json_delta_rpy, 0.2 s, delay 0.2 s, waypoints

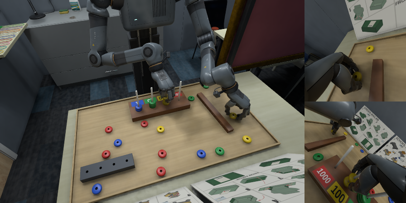R 457 -19 88, 1 -1 -100, 97 25 0, 29, tips 16 23 124, 25 68 125, 6 69 124, -14 43 56. L 618 261 32, -1 0 -100, -69 -72 1, 29, tips 16 -23 123, 25 -68 125, 6 -68 125, -13 -42 57. Base. Camera 979 -208 631, -68 15 -72, 26 96 -4

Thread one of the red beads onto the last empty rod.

{"right": {"position": {"x": 1.5, "y": -1.0, "z": 45.1}, "rotation": {"roll": 0.0, "pitch": -0.1, "yaw": 0.0}, "grip": 0.36, "thumb": {"thumb_x": -0.1, "thumb_y": -3.0, "thumb_z": 0.2}, "index": {"index_x": 0.1, "index_y": 3.8, "index_z": 0.1}, "middle": {"middle_x": 0.0, "middle_y": 4.0, "middle_z": 0.1}, "ring": {"ring_x": 0.1, "ring_y": 0.0, "ring_z": -0.1}}, "left": {"position": {"x": -12.6, "y": -23.3, "z": 74.4}, "rotation": {"roll": 0.0, "pitch": -0.1, "yaw": -5.1}, "grip": 0.15, "thumb": {"thumb_x": 1.3, "thumb_y": -12.6, "thumb_z": -2.5}, "index": {"index_x": 0.0, "index_y": 5.0, "index_z": -1.4}, "middle": {"middle_x": 0.0, "middle_y": 5.8, "middle_z": -1.8}, "ring": {"ring_x": 0.2, "ring_y": 0.3, "ring_z": 0.4}}, "base": {"forward": 0.3, "left": 0.0, "turn_left": 0.0}}
